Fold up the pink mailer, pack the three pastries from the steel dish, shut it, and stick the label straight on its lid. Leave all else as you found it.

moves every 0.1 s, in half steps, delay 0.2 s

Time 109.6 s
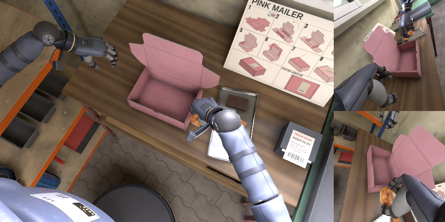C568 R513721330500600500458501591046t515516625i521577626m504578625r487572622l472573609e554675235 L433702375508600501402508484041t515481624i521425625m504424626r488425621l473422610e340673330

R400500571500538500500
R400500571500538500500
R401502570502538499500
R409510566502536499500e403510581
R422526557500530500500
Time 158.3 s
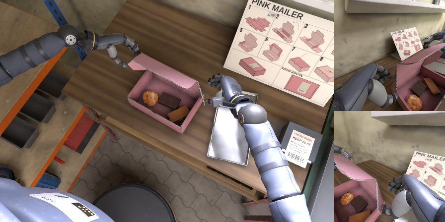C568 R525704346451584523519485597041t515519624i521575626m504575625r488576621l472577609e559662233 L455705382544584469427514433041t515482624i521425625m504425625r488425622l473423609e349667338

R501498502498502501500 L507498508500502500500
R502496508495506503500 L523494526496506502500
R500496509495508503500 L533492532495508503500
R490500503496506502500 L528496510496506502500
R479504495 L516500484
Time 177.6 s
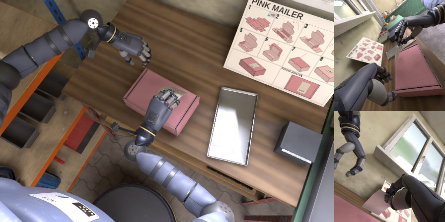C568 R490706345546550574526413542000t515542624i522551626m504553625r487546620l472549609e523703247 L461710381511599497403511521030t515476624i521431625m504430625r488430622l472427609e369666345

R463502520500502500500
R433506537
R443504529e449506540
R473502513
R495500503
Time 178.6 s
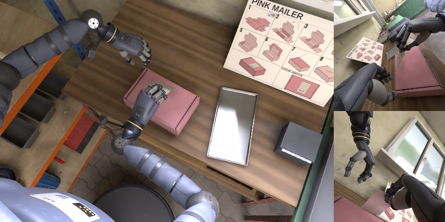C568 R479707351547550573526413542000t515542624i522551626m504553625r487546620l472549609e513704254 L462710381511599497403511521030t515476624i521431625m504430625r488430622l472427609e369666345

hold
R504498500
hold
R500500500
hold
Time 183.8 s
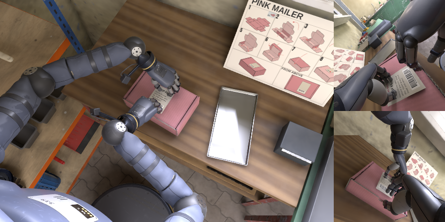C568 R470721336512598518553478582019t515530624i521564626m504563625r487564622l472566609e506707255 L485727360500600500411500546025t517474624i520434624m504433624r488430622l472427609e394672343

R535492490498484501500t500498500i500502499m500503500r501502500l500502500 L493516499
R570480473496470502500t500490500i500510499m500511500r501510500l500510500 L492492498
R585476463496466502500t500482500i500518500m500518501r501514500l500515500 L490484485
R580474459498464501500t500476500i500524500m500524500r500520501l500520500e605466433 L485480472t500502500i501499500m500499500
R575472459498464501500t500477500i500523500m501519501r500523500l500519498e603454430 L476494465
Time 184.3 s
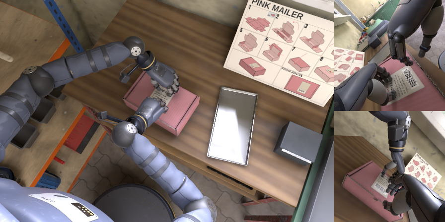C568 R477719334510598518543480588025t515527624i521567625m504567625r488567622l472569609e515706250 L484727360499600500411499546028t515475624i520432625m504431625r488430622l472427609e393672343

R576472463498464501500m500515500l501512497e595446428 L476512468t500501500
R577474469496466502500m500508500r500510499l500507497e586438428 L485532481500502500500
R578472476496466502500e578430434 L497538495
R580468484496466500500 L500510500
R580466493496466500500 L496490497i499498501m500499501
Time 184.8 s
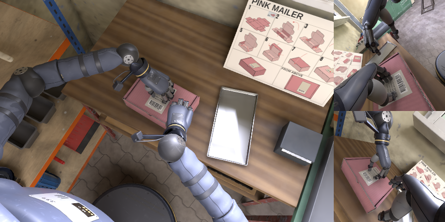C568 R498712324503598518512482598082t515498624i521596625m504595626r488595622l473592608e541694231 L480727352500600500412500547031t515477624i521431625m504430625r488430622l472427609e385673343

R581462501496468500500 L492482489
R572460502496472500500 L485480476
R543472499498482501500 L478496469
L478512469i500501500
L488532482
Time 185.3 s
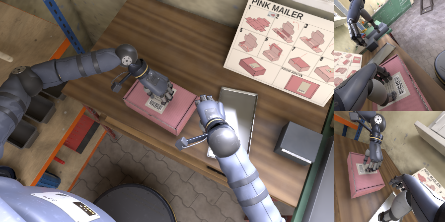C568 R519702322499599514482486597083t515498624i521596625m504596625r488596622l473593608e556675220 L478725350499600500412499547032t515476624i521429626m504430625r488430622l472427609e382673343

L495540496
L498530501
L496530502i500498500
R503504505498500501500
hold
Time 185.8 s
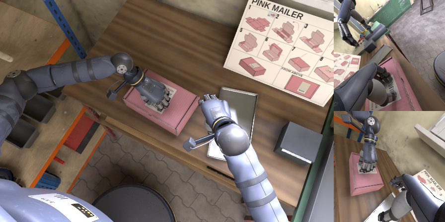C568 R520700321498599514479486597083t515498624i521596625m504596625r488596622l473593608e557673219 L476728345501600500412500547030t515477624i521432625m504431625r488430622l472427609e379675342

Li501497500m500498501
R502502504
hold
R502502504 Lt500499501i500497501
hold
R502502504 Lm500498502
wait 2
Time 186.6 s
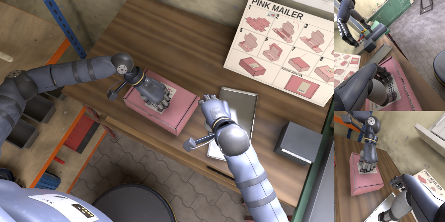C568 R520700321498599514479486597083t515498624i521596625m504596625r488596622l473593608e557674219 L476728345500600501412499547030t515476625i521430625m504430625r488430622l472427609e380675342

L496488505498498501500t500504500i500493501m499493502r500495500l500496500e492488507
L491448512497496499500t500514500i499483500m499483501r500488500l500489500e484470513
L482424530497490495500t500522500i500479500m500480500r500480500l501484500
L468432545498484492500t500522499i500481499m500482499r500482501l501483497
L452452563497476490500m501488499r500485500
L443464579496472489500m500494499l500493497
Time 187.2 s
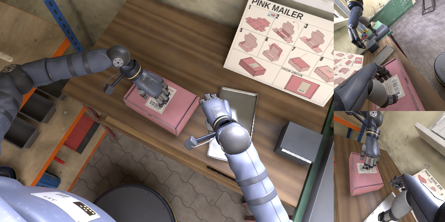C568 R521700321497599513479486597083t515498624i521596625m504596625r488596622l473593608e557673219 L474721347500600500411500545050t515484625i521419626m503419627r488422622l472419610e376670344

L441472587496470489500t500502500i500499500
L441474587496470489500
L442474582497470490500l499497499
L449476574499472489500e459486493
L466486546499482494500
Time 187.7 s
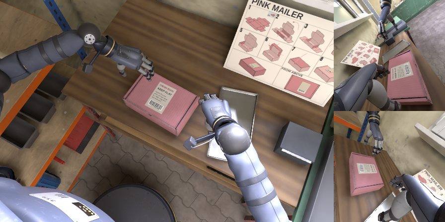C568 R520700321497599514479486597083t515498624i521596625m504596625r488596622l473593608e557673219 L459708369511599498403512519083t515502624i521404625m504404625r488403622l473405607e360667343

L485494522
L498498505500498500500
hold
hold
hold
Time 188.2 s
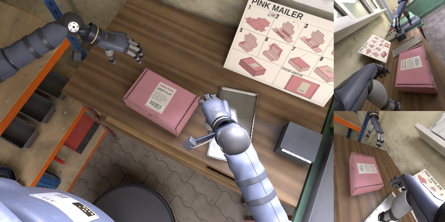C568 R520700321497599514479486597083t515498624i521596625m504596625r488596622l473593608e557674219 L452705380517599498402517505083t515502624i521404625m504404625r488403622l472403606e355665341

hold
hold
hold
hold
hold
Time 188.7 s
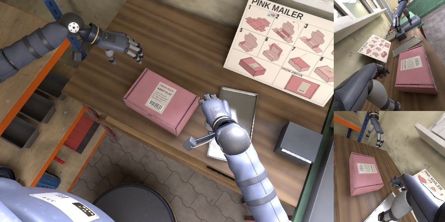C568 R520700321497599514479486597083t515498624i521596625m504596625r488596622l473593608e557674219 L452705380516599499401516505083t515502624i521404625m504404625r488403622l472403606e355665341

hold
hold
hold
hold
hold
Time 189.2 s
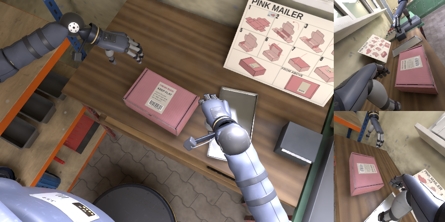C568 R520700321497599514479486597083t515498624i521596625m504596625r488596622l473593608e557674219 L452705380516599499401516505083t515502624i521404625m504404625r488403622l472403606e355665341

done
